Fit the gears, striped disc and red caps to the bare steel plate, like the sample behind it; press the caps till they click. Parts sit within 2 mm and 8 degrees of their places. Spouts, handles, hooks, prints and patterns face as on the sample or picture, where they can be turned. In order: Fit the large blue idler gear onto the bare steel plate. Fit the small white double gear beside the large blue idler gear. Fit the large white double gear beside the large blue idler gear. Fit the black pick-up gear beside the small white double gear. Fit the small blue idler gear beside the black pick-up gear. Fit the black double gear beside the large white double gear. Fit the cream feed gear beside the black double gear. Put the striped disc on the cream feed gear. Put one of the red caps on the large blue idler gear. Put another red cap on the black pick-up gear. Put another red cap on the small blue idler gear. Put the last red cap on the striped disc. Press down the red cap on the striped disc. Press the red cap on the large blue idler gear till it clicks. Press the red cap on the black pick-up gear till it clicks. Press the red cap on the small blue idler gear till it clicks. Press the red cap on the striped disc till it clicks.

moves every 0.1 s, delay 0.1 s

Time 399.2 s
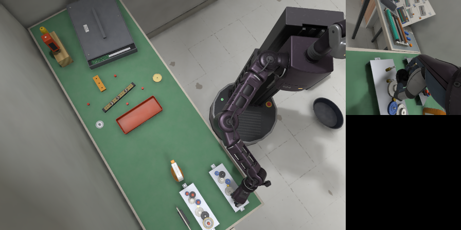C575 R572821236484599506465500407022t514516591i514562591m505537557r492535550l482534545e552762312

hold
hold
hold
hold
R501498503
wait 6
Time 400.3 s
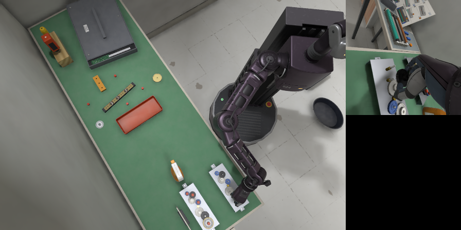C575 R572821237484599506465500407022t514516591i514562591m505537557r492535550l482534545e551762313

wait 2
R502507500
R503514500
R503516500
R502514501
R501510501
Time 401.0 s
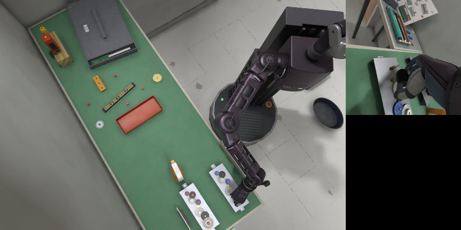C575 R573826236484599506464500407022t514516591i514562591m505537557r492535550l482534545e553764312

R500507501
R501505501
R501504501
R501506501
R501508501
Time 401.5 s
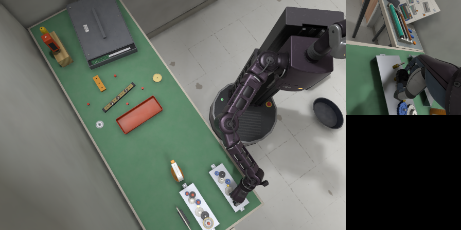C575 R572830236484599506464500407022t514516591i514562591m505537557r492535550l482534545e553767312

R501509501
R501507500
R501504500
R502501501e502496498
Re501496499
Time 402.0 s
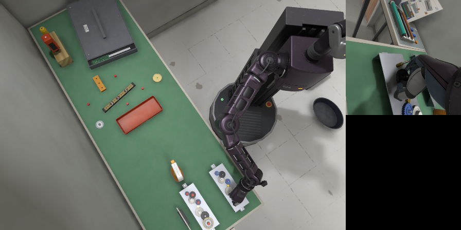C575 R572834236484599506464500407022t514516591i514563591m505537557r492535550l482534545e554769312

R501499501
hold
Rt500501500i501498500
R501498501t500499500i500499500
Rt500498500i500502500
R501497501t499496500i499504500
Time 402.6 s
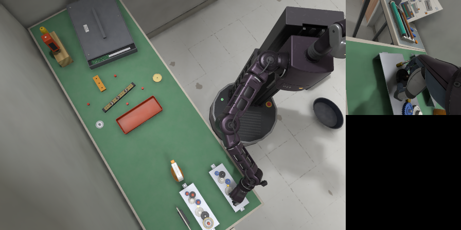C575 R572833236484599506464500407022t514515591i514563591m505537557r492535550l482534545e554768312

R501493501t499492502i499510504m500500501r500500501l500500501
R500486501t499490506i499511506m500500503r500499503
R496479507500501500500t500493505i500507505m500499504r500499504l500500501
R487473518500502500500i500502502m500500504r500498503l500500501
R478474530500503500500m500500503r500500502l500500501
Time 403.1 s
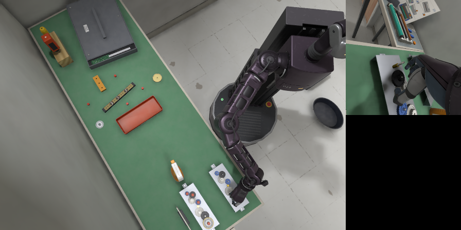C575 R572828237484599506464500407038t513505595i513575597m505537559r492534553l482534546e552765313

R471481539500503500500l500500501
R468488544500504500500r500500501l500500501
R467494546501505500500l500500501e466491540
R466497547500506499500l500500501
R467499546500506498500l500499502
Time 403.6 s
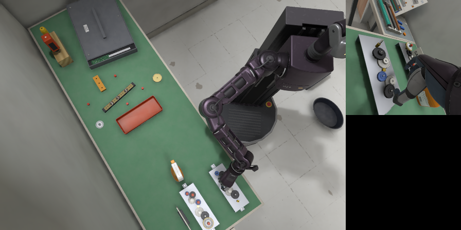C575 R557820256485599506458499409039t513504596i513574597m505537562r492534555l482534548e534760329

R467501547500506498500
R468501548500506499500
R468501548499507499500
R469501547499508498500
R470502547500509498500
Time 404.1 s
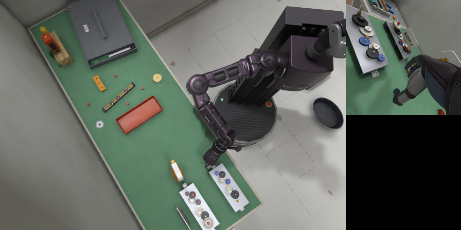C575 R539820281488599506448499414039t513504596i513574597m505537562r492534555l482533550e522759355

R470502547500510498500
R469501548499511499500
R470501548499512499500
R471501547499512499500
R471502548499513499500
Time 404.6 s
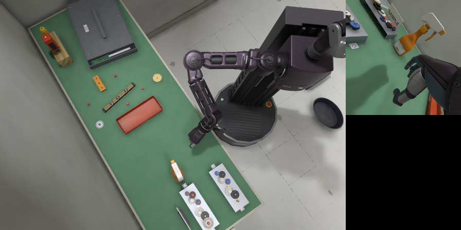C575 R523821305493600506433499425039t513504596i513574597m505537562r492534555l482533550e519756382

R472502547499514499500
R473502547499515499500e512498543
R474501546499515499500e514501541
R476501543499515499500
R477501541499515499500
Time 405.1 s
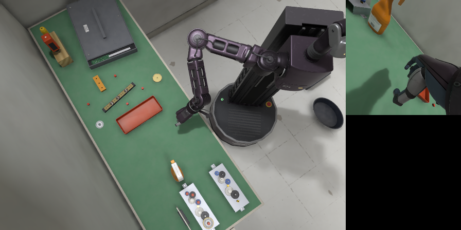C575 R508822330496600505417500444039t513504596i513574597m505537562r492534555l482533550e525754405

R478502539499515499500
R479501539499515500500
R480501538499515500500
R481501536499515500500e513501519
R481501535499515500500
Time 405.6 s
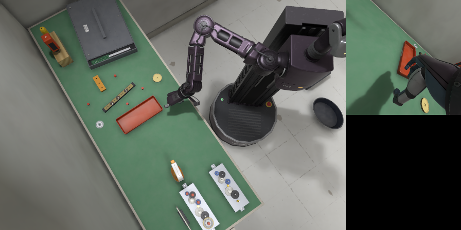C575 R496823351499600503405500469039t513504596i513574597m505537562r492534555l482533550e532751419

R482501535499515500500
R483501534499515500500
R483502533499515500500
R483502533499515500500
R484503533500515500500
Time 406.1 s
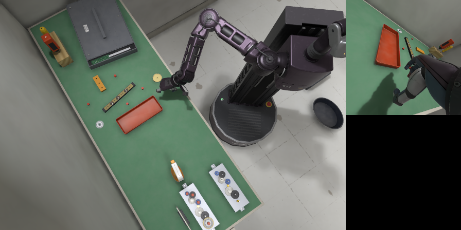C575 R486824370500600500400500495039t513504596i513574597m505537562r492534555l482533550e538751426

R484504533500515500500
R485506532500515500500e504507505
R485507531501515501500
R486510530501514501500
R488513526501512500500
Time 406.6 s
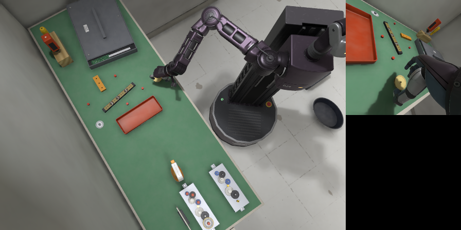C575 R478827387500600500403500522039t513504596i513574597m505537562r492534555l482533550e541753429

R492515518500509500500
R496516510500505500500
R499513503
R500509500
R501506499
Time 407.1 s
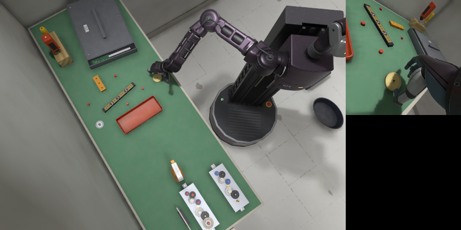C575 R473834396500600500406501535039t513504596i513574597m505537562r492534555l482533550e540757428

R501503498
R501501499
R501500499
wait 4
R501500497
hold
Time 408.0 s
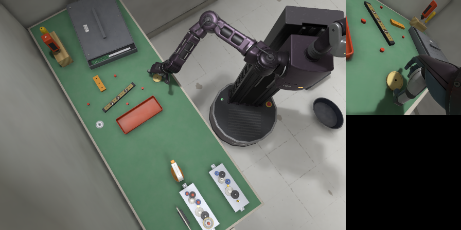C575 R473836396500600500406500535039t513504596i513574597m505537562r492534555l482533550e540758428

hold
hold
R501506499
R501513498
R501515498
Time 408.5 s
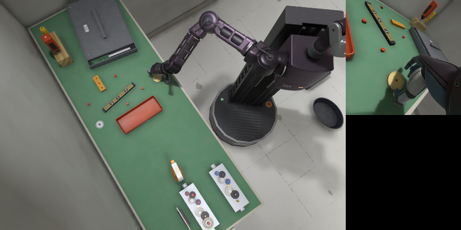C575 R473837395500600500406500535039t513504596i513574597m505537562r492534555l482533550e539759427

R501514498
R501510498
R501507499
hold
hold
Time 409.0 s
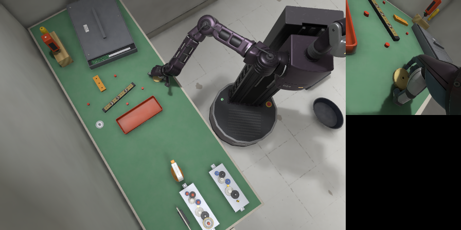C575 R473844395500600500406500535039t513504596i513574597m505537562r492534555l482533550e538762425

hold
R501504499t500505495i500495495
R501506499
R501506500i500494496
Rt500505498i500495498
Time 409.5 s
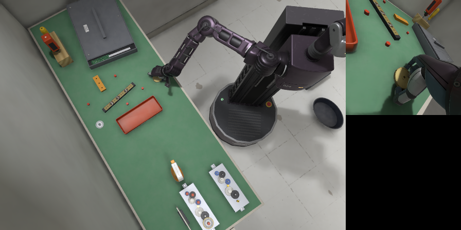C575 R473845395500600500406500535033t513509592i512571592m505537562r492534555l482533550e538763425

Ri501494499
R501501499t500503500i500497500
Rt500501501
R501496499t500503501i501495500m500500497r500500498l501501498
R501487498t500503500
R504476492501497501500t501506499i501494499r500500497
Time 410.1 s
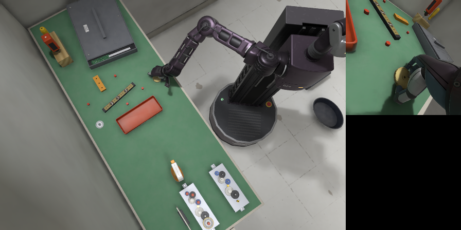C575 R473845395500600500406500535030t513510592i513569592m505537562r492534555l482533549e538763425

R511467480500493501500t500506498m500500497l500500498
R517466467500488500500r500500498l500500498
R521472457500483500500t500505499m500500497r499500498l500500498e500488501
R523479451500481500500e496493497
R524483449500480500500m500500498r500500498l500500498e493496493
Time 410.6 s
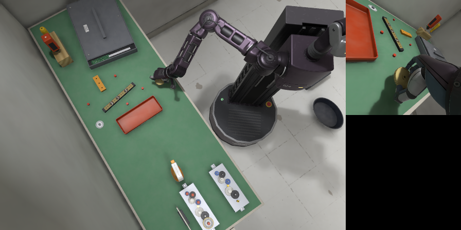C575 R479831383500600500402500520029t513512591i513569592m505537557r492534551l482534546e539755427

R526486448500480499500
R527489449500480499500
R527490447500480500500
R527491448500481500500m500501499r499501499l500501499
R528491448500482500500
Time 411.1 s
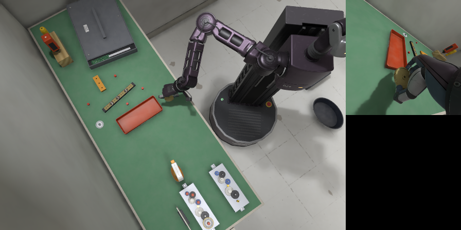C575 R492824357500600500401500484029t513512591i513569592m505537555r492533549l482534544e534753421

R528491449500483500500e484506475
R528491449500483500500
R528490449499484499500r500501499
R529491449499485499500
R530491449500485500500
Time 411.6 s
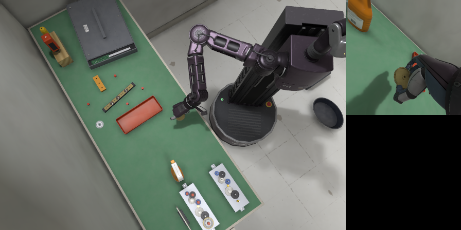C575 R506819330500600500411500455029t513512591i513569592m505538554r491534548l482535543e525755406

R531491449500486500500
R531491450500487500500
R530491451500488500500
R530491451500489500500
R532490450499490500500
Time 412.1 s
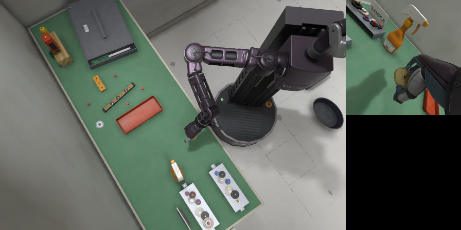C575 R522815305500600501424500435029t513512591i513569592m505538554r491535548l482535543e519756384

R532491451499491500500
R532491452499492500500e505498450
R533491453500492500500e509496448
R533490453500493500500
R534490453500494500500
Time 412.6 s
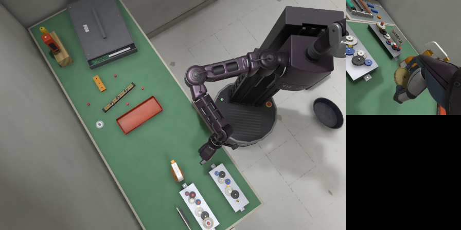C575 R538810279500600500436500423029t513512591i513569592m505538554r491535548l482535543e521755357

R534491454499495500500
R534491454499495500500
R534491454499496500500
R535492455500496500500
R536494455499496501500
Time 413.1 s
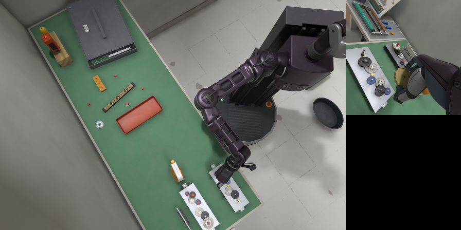C575 R555805254500600500443500418029t513512591i513569592m505538554r491535548l482535543e532755332

R536497455499497501500
R533501459499498500500
R530506464499498500500
R522511474e530495478
R512514486499499500500e518496488
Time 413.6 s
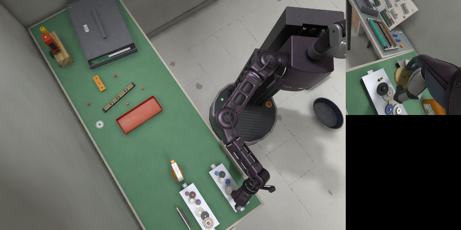C575 R573805232500600501448501415029t513512591i513569592m505538554r491535548l482535543e552756312

R504512495e508502494
R501511500e502506499
R500506501
R501504501
hold
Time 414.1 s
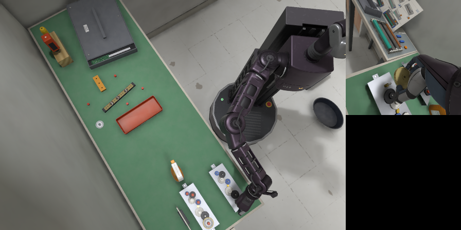C575 R576811228500600500449500414029t513512591i513569592m505538554r491535548l482535543e557756309

R501500501
Rt501504500i500494499
hold
hold
hold
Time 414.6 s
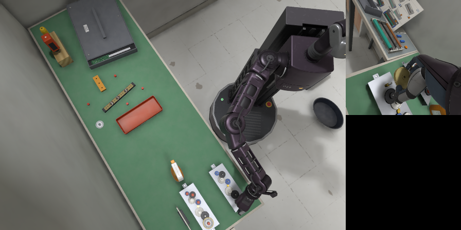C575 R576812228500600500449500414030t514511591i513568592m505538554r491535548l482535543e557756309

hold
R501499502
R501499503
hold
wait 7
R502507500
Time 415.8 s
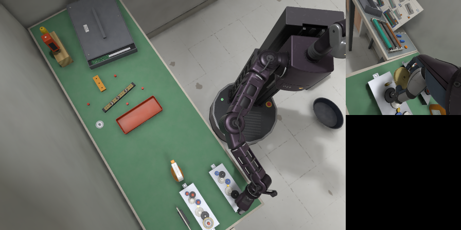C575 R576812229500600500449500414030t514511591i513568592m505538554r491535548l482535543e556756309

R502516500
R502523500
R502524501
R501520501
R501514501
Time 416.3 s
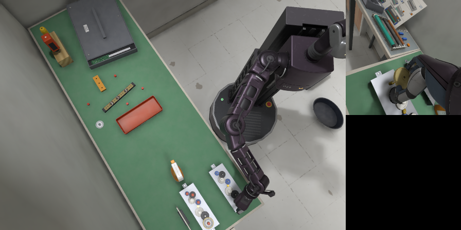C575 R576820228500600500449500414030t514511591i513568592m505538554r491535548l482535543e558761308

R501509501
R501505501
R501505501
R501506501
R501509501
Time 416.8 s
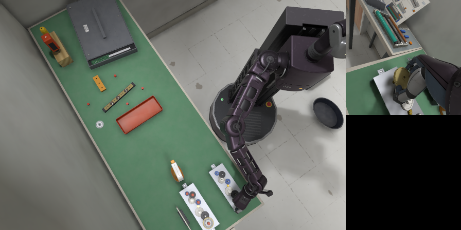C575 R576826228500600500449500414030t514511591i513568592m505538554r491535548l482535543e559764308

R501511501
R501510501
R501508501
hold
R501501501
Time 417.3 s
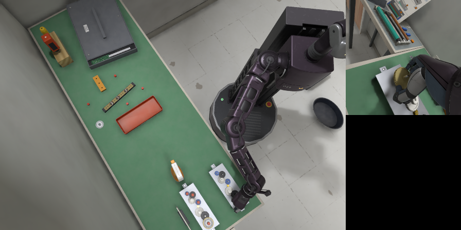C575 R576831228500600500449500414030t514511591i513568592m505538554r491535548l482535543e560767308

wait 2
R501499501t500503500i500497500
R501498501t499500500i500499500
Rt499498500i500502500
R501497500t500496502i500504503
R501491500t501494504i500506506m500499502r500500501l500500501
R501485501t500495504i500504504m500499504r500500503l500499503e498489498
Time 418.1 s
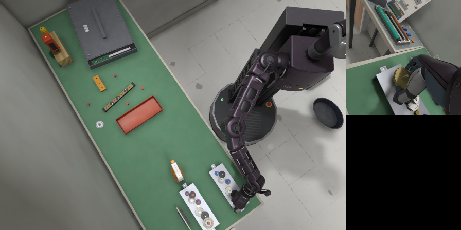C575 R576831228500600500449500414033t513509592i513570592m505538554r491535548l482535543e560767308

R501478501t499498502i500501501m500500505r500499503
R501474501m500500505r500498503l501498503
R501477501m500500504r500498503l501498503
R501484501
R501491501r500500502
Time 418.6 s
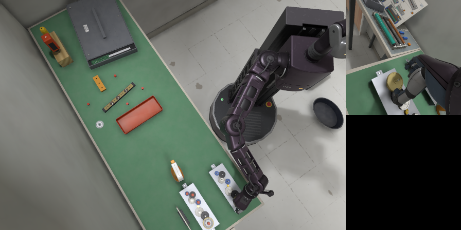C575 R576821228500600500449500414038t513505595i513574596m505537561r492533552l482532547e558761308

Rm500500501
Rr500500501l500501501
Rr500500501
hold
Rr500501501 B500498501
Rl500500501 B499491503
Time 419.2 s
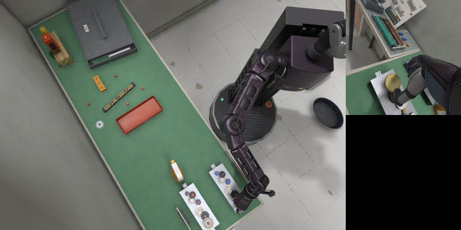C575 R576819228500600500449500414038t513505595i513574596m505537562r492533555l482533549e557760308

B498480507
B498470510
B498461514
B497454516
B496448518
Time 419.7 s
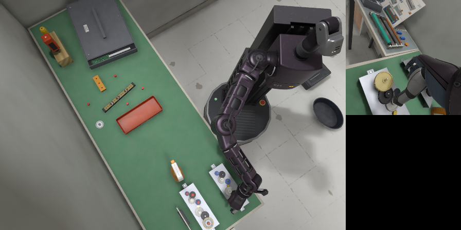C575 R567819229500600500452500412038t513505595i513574596m505537562r492534555l482532550e548760308

B496445519
B496442521
B496442521
B497444520
B497446519
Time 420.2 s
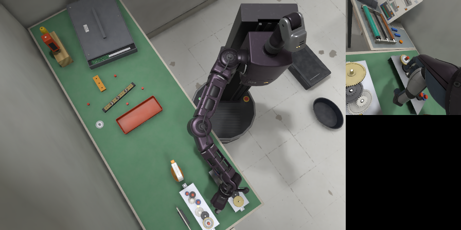C575 R548819229500600500459500409038t513505595i513574596m505537562r492534555l482532550e524760307

B497452516
B497459514
B498467512
B498477509
B499486505
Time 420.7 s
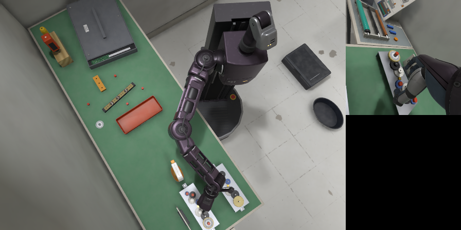C575 R535819228500600500464500407038t513505595i513574596m505537562r492534555l482532550e504760304

hold
hold
R501496509500498500500 B500500500
R499494519500494500500
R495496534500490500500
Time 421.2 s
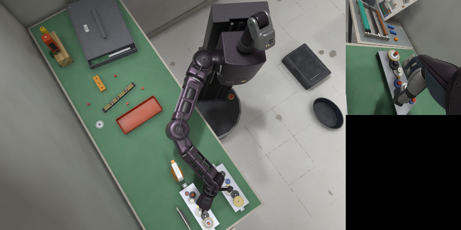C575 R534818230500600500467500406038t513505595i513574596m505537562r492534555l482532550e500760303

R495501546500487500500
R496504554500484500500e458497525
R495506558501483500500e458497529
R493506558501484500500e460499532
R490507558501485500500e463501534
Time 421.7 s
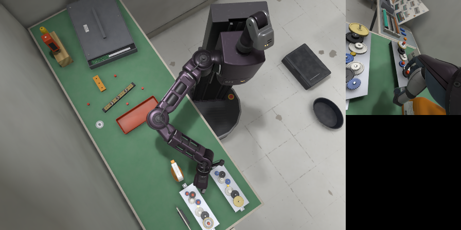C575 R531819254500600499491499400038t513505595i513574596m505537562r492534555l482532550e481758314

R486507557501487500500
R481507556501488500500
R475506554500490500500
R470507551500492500500
R464506545501495500500
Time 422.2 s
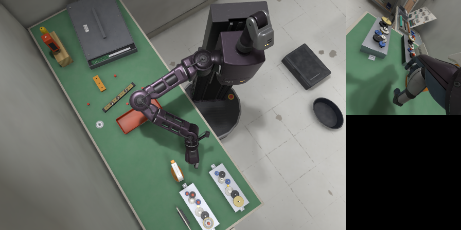C575 R520823283500600499512499401038t513505595i513574596m505537562r492534555l482532550e462760335

R459505540501497500500
R455505536501500500500
R452504532501502500500
R449504528501505500500
R449503525500508500500
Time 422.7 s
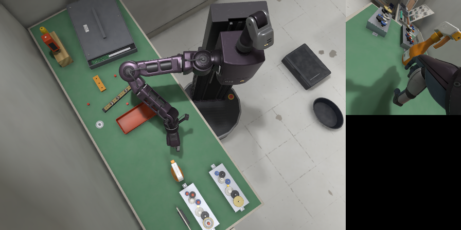C575 R497825302500600500514500401038t513505595i513574596m505537562r492534555l482532550e451758368

R448502524500511501500e503493551
R448501523500512501500e505494547
R447501524500514500500e508493542
R448501523500516500500e509492533
R447501523501518500500e508491527
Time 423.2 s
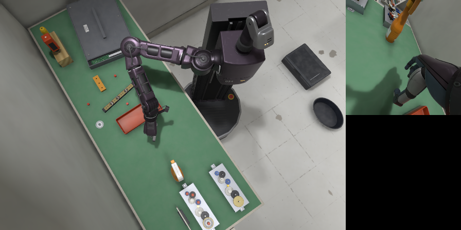C575 R469826315500600499493499400038t513505595i513574596m505537562r492534555l482532550e453753394

R447499521501519501500e508493523
R446498520500519501500
R446498518500519501500
R445498516500519500500
R446498514500519500500e499499498
